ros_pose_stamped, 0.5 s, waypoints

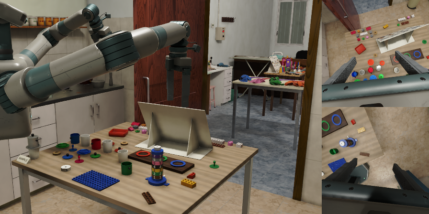R 642 -335 441, 0 0 -100, -1 -100 0, 117. L 589 394 562, 45 21 -87, 42 -91 0, 128. Base. Camera 81 -1469 710, 39 89 -23, 92 -40 1
right_pose: {position: {x: 0.6425, y: -0.3353, z: 0.4413}, orientation: {x: -1.000, y: 0.003, z: 0.001, w: 0.000}}
right_gripper: {position: 0.1170}
left_pose: {position: {x: 0.5888, y: 0.3940, z: 0.5619}, orientation: {x: -0.943, y: -0.209, z: -0.253, w: 0.055}}
left_gripper: {position: 0.1280}
base: {forward: 0.0000, left: 0.0000, turn_left: 0.000}

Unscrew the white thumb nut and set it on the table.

right_pose: {position: {x: 0.6537, y: -0.1766, z: 0.3061}, orientation: {x: -0.977, y: 0.214, z: 0.000, w: 0.002}}
right_gripper: {position: 0.0477}
left_pose: {position: {x: 0.5899, y: 0.3947, z: 0.5612}, orientation: {x: -0.943, y: -0.210, z: -0.252, w: 0.054}}
base: {forward: -0.0001, left: -0.0002, turn_left: 0.000}
